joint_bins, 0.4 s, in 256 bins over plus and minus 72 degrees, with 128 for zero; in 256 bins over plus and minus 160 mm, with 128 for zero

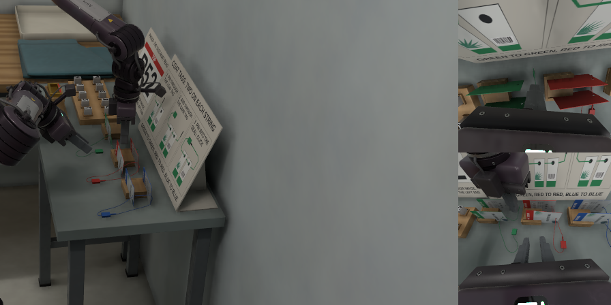R joints 52 40 -94 117 -11 -70 98, 463 -41 66, 70 10 -71, 14 -99 0, 21. L joints 85 0 -115 49 -67 12 132, 580 33 37, 0 0 -100, -18 -98 0, 0. Torso joints 719. Base. Camera 200 -1716 1050, 32 81 -50, 95 -30 12

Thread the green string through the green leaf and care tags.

128 128 128 128 128 128 128 49 127 128 129 126 127 127 132 23 128 128 128 128
